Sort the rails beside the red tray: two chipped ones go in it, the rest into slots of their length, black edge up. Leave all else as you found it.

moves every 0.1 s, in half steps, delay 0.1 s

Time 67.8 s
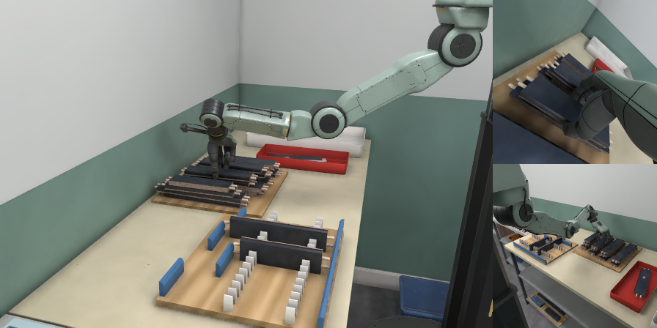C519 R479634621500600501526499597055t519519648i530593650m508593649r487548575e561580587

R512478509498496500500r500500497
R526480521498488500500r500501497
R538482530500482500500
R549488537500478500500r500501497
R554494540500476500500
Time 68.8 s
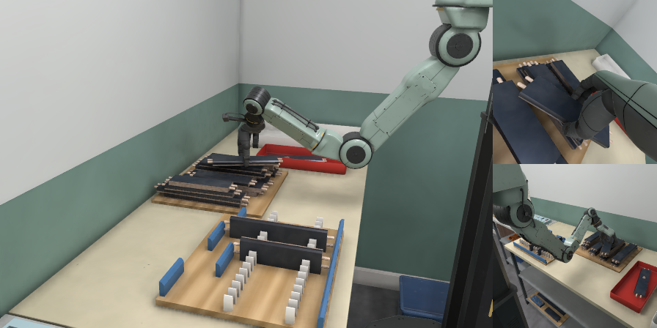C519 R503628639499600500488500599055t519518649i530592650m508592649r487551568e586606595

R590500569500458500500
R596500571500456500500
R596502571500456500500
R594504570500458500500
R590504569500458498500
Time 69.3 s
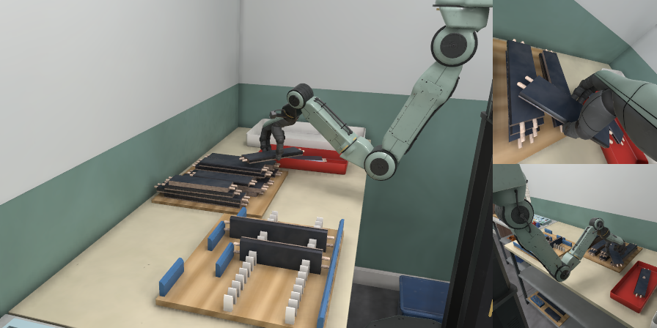C519 R529629658499600500449500586055t519518649i530592650m508592649r487551567e611618601

R587506566500460498500
R583508564500462500500
R584508562502464500500
R584510562502464499500
R582512561500462498500
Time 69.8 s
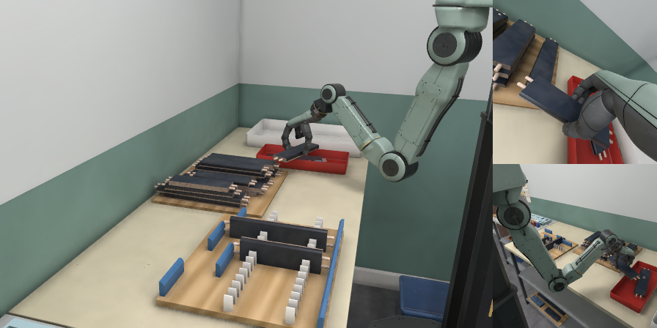C519 R553631676499600500421499561055t519518649i530592650m508592649r487551567e626621607

R583512564500460500500
R578514560500464500500
R564516549500472498500
R545516534500480498500
R526518519500488498500
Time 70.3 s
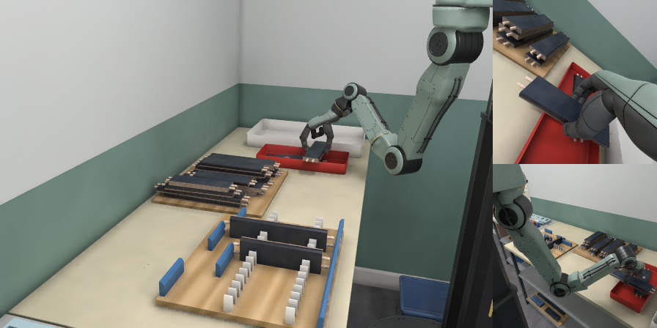C519 R573635692499600500405499532055t519518649i530592650m508592649r487551567e632620616

R512518509500494498500
R503514503
R500508500
Rt502519497m499491498
hold
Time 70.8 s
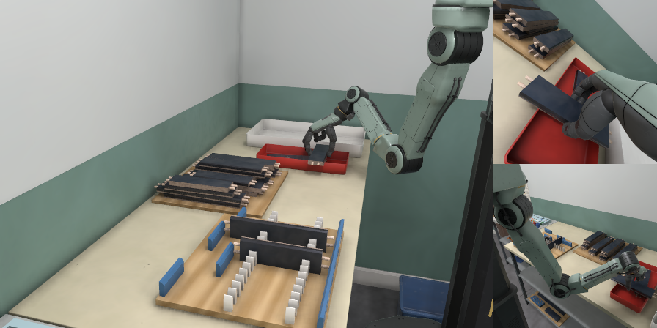C519 R576639694500600500404500528055t519518649i530592650m508592649r487551567e634619618

hold
R502502500500498500500t501510499i500495500m500495499
Rt500501500i500499500m500499500
R502498500499500504500t499499500i500501500m500501500
R502496500502500509500
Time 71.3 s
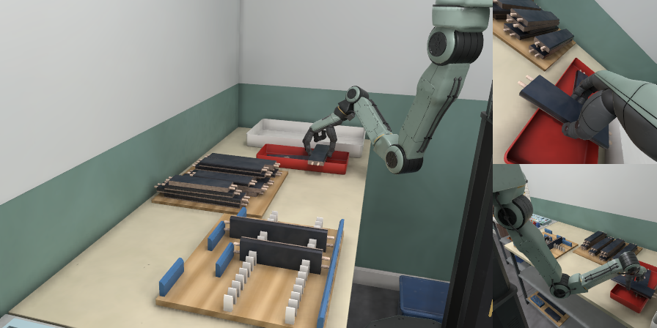C519 R576639694499600500404499527057t520517649i531593650m508593650r487551567e634619618

R506494499507500522500t499500500i500501500m500501500
R509494496510500533500t500499500i500501500m500501500
R514498495511500540500t500496500i500504500m500505500
R515500496511500540500i500504500r500498505
R511502497506500526500t500498500r500498506
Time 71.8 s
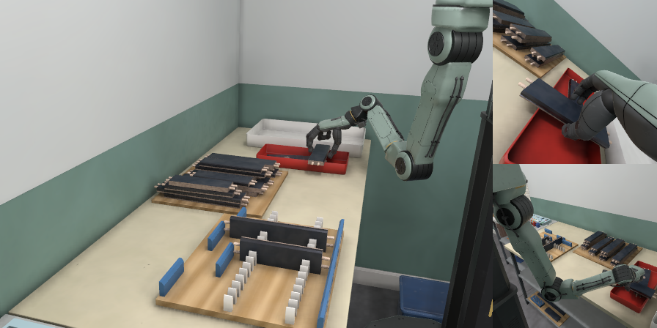C519 R577638694476597507407476526061t519515649i531595650m508595650r487551567e640622610

R504502499502500509500r500500508
Ri500501500r500499507
Rt500501500r500499506
R500500500501500502500t500502500i500498500m500498500
R511502498504502517500t500506500i500494500m500495500
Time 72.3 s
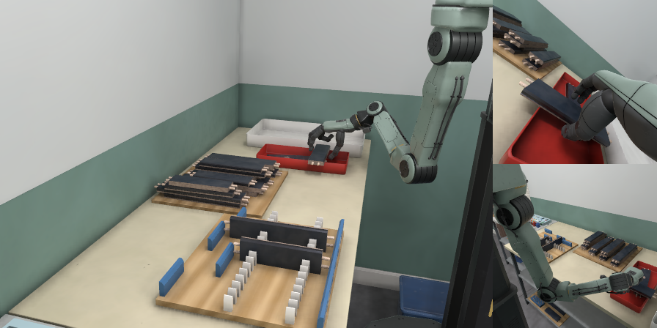C519 R578638693465593510410464525066t519513649i531598650m508599650r487549578e642623605

R519506496509502531500t500509500i500491500m500492500r500500501
R522512495511500538500t500511500i500495500m500490500
R517514496511500540500t500504500i500495500m500495500
R513516497510500535500t500503500i500496500m500496500
R507516498509500531500i500498500m500499500
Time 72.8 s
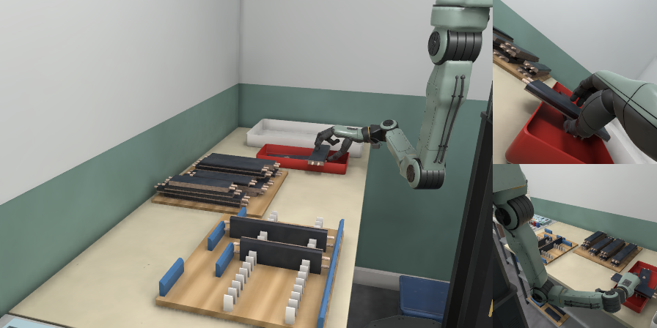C519 R581640693439577518426436521046t519523649i531589650m508588650r487549580e645625597

R496512501506500524500t501509498i500496499m500495499r500500498
R489510503504500517500t500502500i500499500m500499500r500499500
R487504503502500509500t500504500i500497500m500498500r500500499
R489498503t499497501i500501501m500502501r500500501
R493478502t500498500i500501500
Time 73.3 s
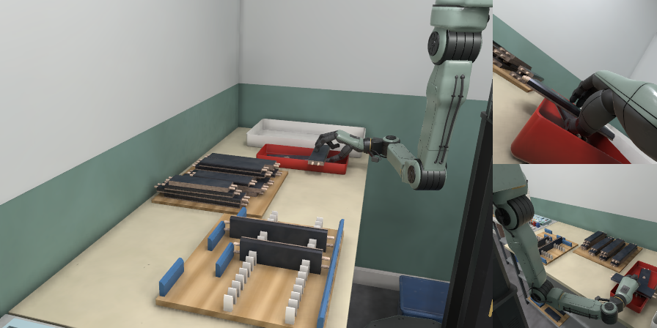C519 R579641693427565521438424518038t520528649i531585650m508585650r487548579e645625595

R496458501
R494452501
R489454502
R485460504500500498500
R480468505498500491500
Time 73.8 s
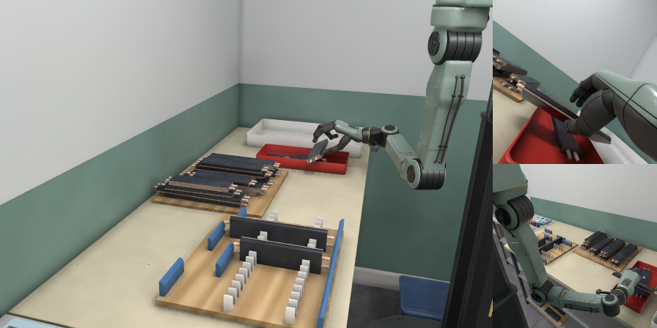C519 R577631694427565521438424518043t519525649i531587650m508587650r487548580e645625596

R476482505498504475500
R476492505497508460500
R477496503497508454500
R477498503498506450500
R478500505498506450500
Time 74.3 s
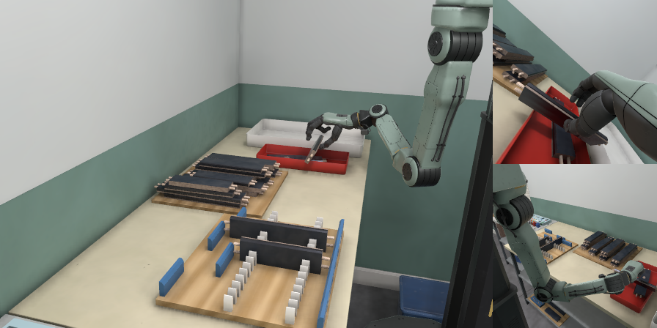C519 R571628695452585522418448524043t519525649i531587650m508587650r487548580e643624601

R476502506496506448500
R472504506499504444500
R472502506501502447500
R478500505499502461500
R487500503497502479500
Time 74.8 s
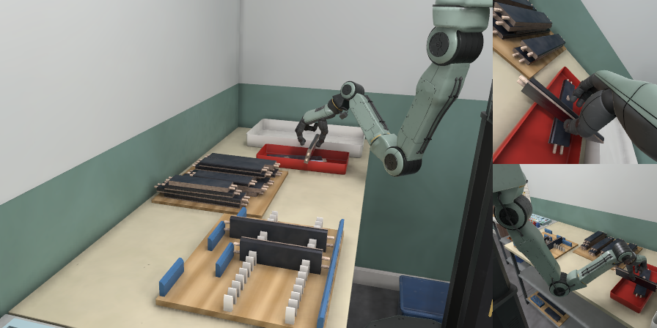C519 R567629697496598521404490527042t520525649i531587650m508587650r487548580e632620615

R496500501498500491500
hold
hold
hold
hold
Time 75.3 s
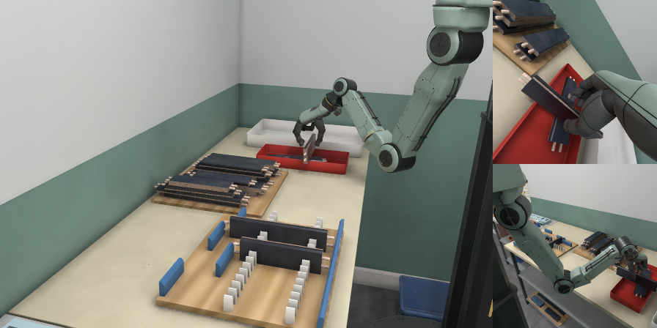C519 R566629697506598520404500528042t520525649i531587650m508587650r487548580e628618618

hold
hold
hold
hold
hold
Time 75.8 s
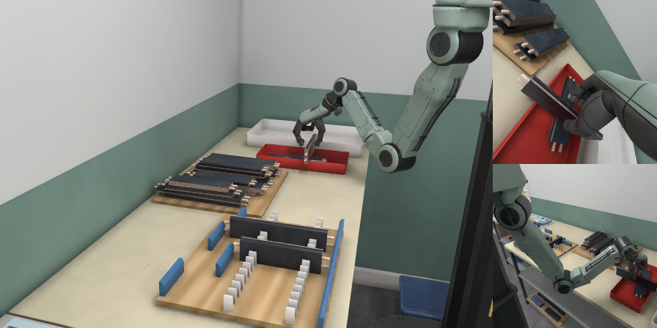C519 R566629697506598520404500528042t520525649i531587650m508587650r487548580e628618618

hold
Rm500499500
R507500498t500504500i500497500m500496500
R514500495t500507500i500493500m500492500
R511500497500500502500t500510500i500490500m500490500
Rt500511500i500489500m500489500
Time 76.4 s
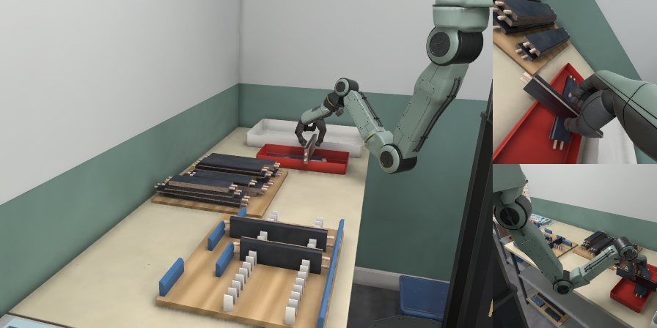C519 R567629696506598520404500528032t520530649i531582650m508581650r487548580e628618618

R500498500t500510500i500489500
Rt500508500i500495500m500494499
Rt500503500i500495500m500496499
Rt500504498i499497498m500496498
Rt501515495i498492497m500492497r500500497
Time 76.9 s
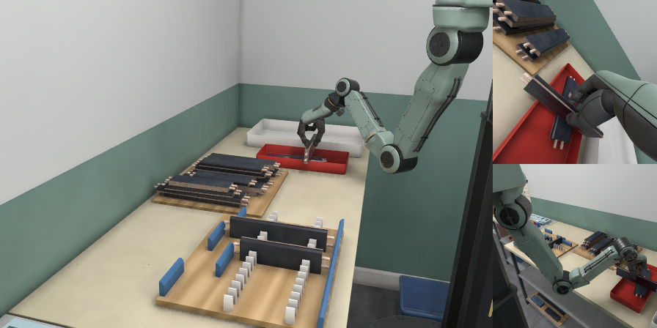C519 R567629696505598520404499528013t520539649i531572650m508572650r487548580e629619617

Rt502523491i498489496m499489495r500500496
hold
Rt502522492i499489496m499489495r500500497
R500494500i498488496r500500497
R500488498t502521493r500500497
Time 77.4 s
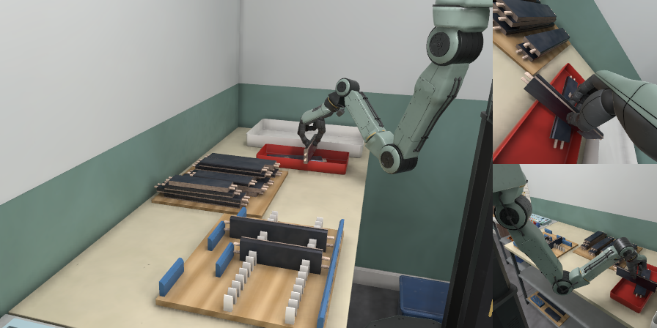C519 R567629696505598520404500528010t520541648i531571650m508571650r487548575e629619617

R497484487500496500500t502520493r500501497
R494486472500490500500i499489496m500490496r500501497
R490488448500484500500t502519493r500501497
R484490424500478500500t502519494i499490497r500501497
R479492402500470500500t502518494i498491497
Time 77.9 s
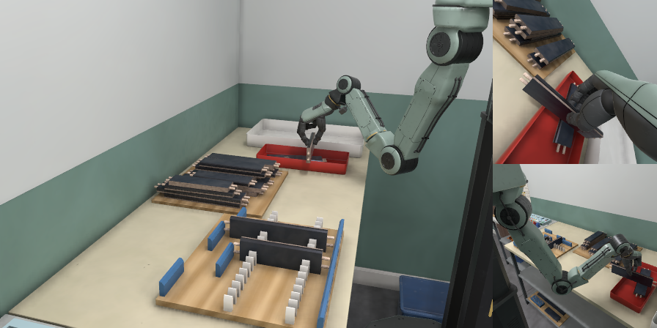C519 R566626690504598520402499521010t520541648i531570650m508571650r487550570e629619616

R476494385498464500500m499491496r500501498
R474494376498462500500t501517494r500502499
R473496376498462500500
R473496376498462500500
R473496376498462500500
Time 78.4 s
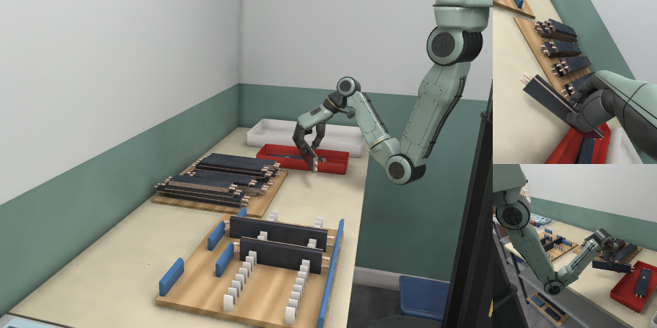C519 R558624656497598521401500485011t520541648i531571650m508571650r487552568e631623604

R474496376498462500500
R475496375498462500500
R473498374498462501500
R473498376498460501500
R473498376496460499500
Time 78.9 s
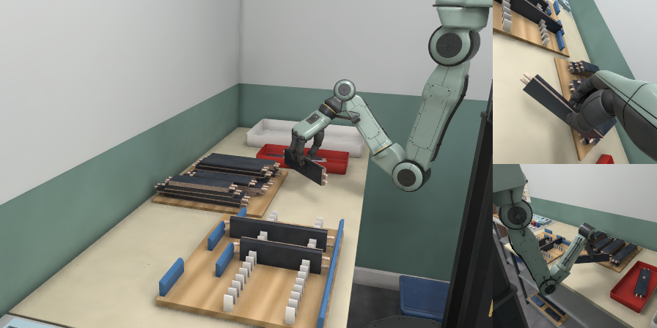C519 R551624621490598519413500451011t520541648i531571650m508571650r487552568e633624594

R473498376496462499500
R473498376498462501500
R473500376498462501500
R473500376498462500500
R472500378498462500500
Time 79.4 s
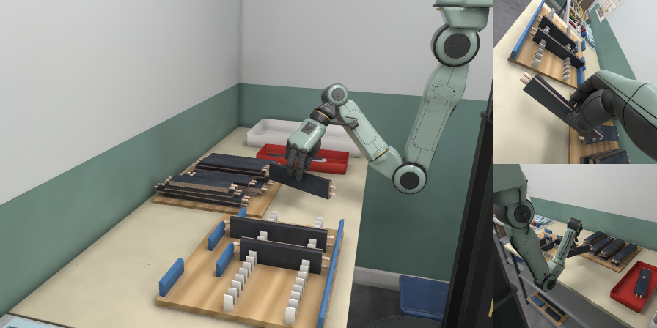C519 R543623587484598514436501423011t520541648i531571650m508571650r487552568e629624590

R472500378496462501500
R474500380496462501500
R478500396498466501500
R480500415498474501500
R486500441496482501500
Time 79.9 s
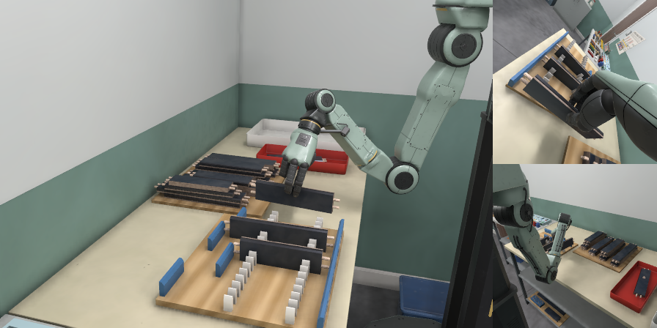C519 R536624556481598508465501406011t520541648i531571650m508571650r487552568e619622585

R492498463496488499500
R496498483498494500500
hold
hold
hold
hold
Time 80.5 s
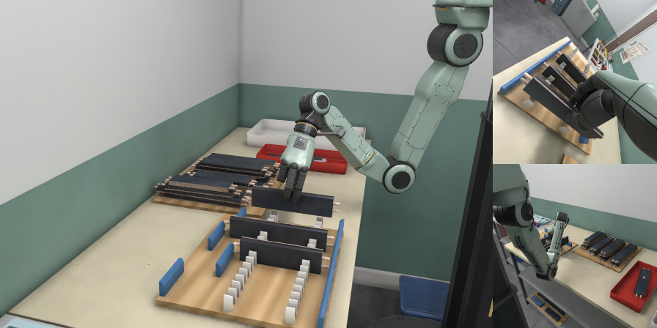C519 R534624549480598506472500404011t520541648i531571650m508571650r487552568e615621582

R500506500496500501500
R502512500494498501500
R502522500
R500532502498500500500
R500536500
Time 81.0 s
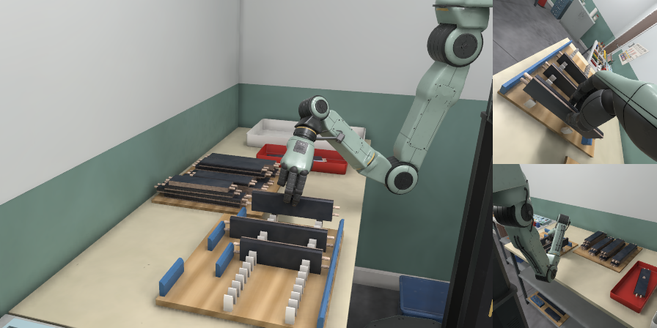C519 R534628549480598502473497404011t520541648i531571650m508571650r487552568e618621583

R500534500
R500526500
R502520500
R500510500
R500504500
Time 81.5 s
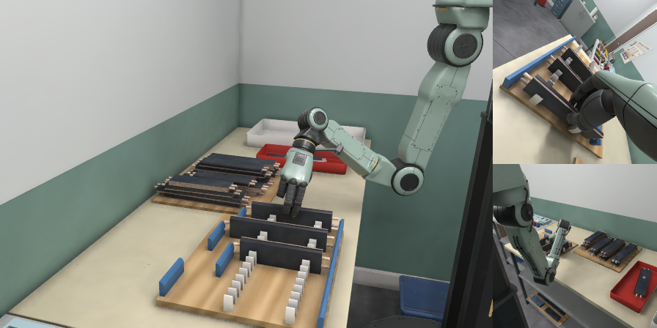C519 R534636549481598502473497404011t520541648i531571650m508571650r487552568e623623583

hold
hold
hold
R500502500t501508497i499496498m500496498
Rt501500500i500499500m500499500
Rt500499500i500501500m500501500
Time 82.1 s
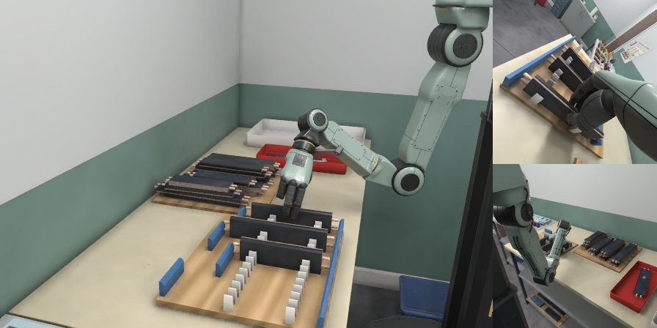C519 R534636549480598502473497404012t520540648i531571650m508571650r487552568e623623583

Ri500501500
R500492500t500500499i500501500m500501500
R500482502t500499500i500501500m500501500
R496474507500508500500t500495500i500505500m500506500r500500501
R492472517500516498500t500491501i500509500m500509500r500498505
R484474531500530498500t500489501i500511500m500511500r500499506
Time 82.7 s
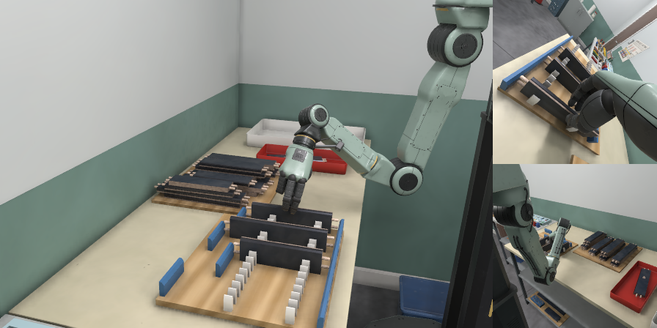C519 R534633549480598503470497405018t520537648i531574650m508574650r487552568e622622583

R477480546499544498500t500489500i500511500m500511500r500499506
R470486563499558498500t500489500i500511500m500511500r500499506
R464490573499570496500t500489500i500511500m500511500r500498505
R460496579499576496500t500488500i500511500m500511500r500498504
R460498581499576498500t500488500i500511500m500511500
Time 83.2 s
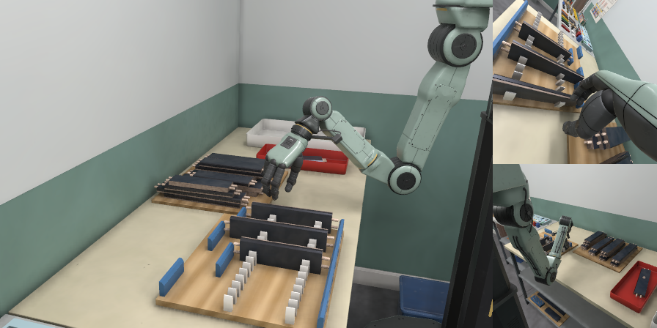C519 R526628566488599510425497434056t520519649i531593650m509594650r487549578e621622585

R460500581498576500500i500508500
R460502581498576500500t500496500
R460504581498576500500
R459504583498576500500
R459502583498576501500
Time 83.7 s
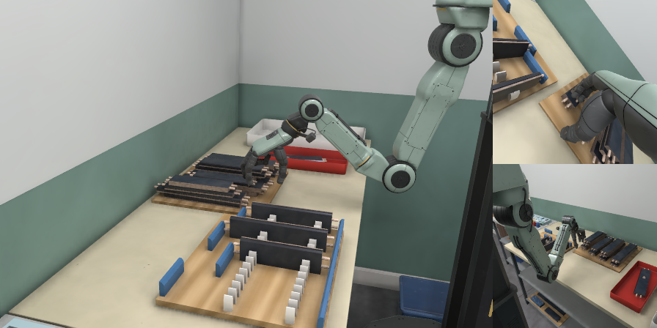C519 R515628589498599511400498501075t519509649i531603650m509603650r487548579e617621586

R459502583498576501500
R460502581498576501500
R460502581498576501500
R461500583500576502500
R461500583500576502500
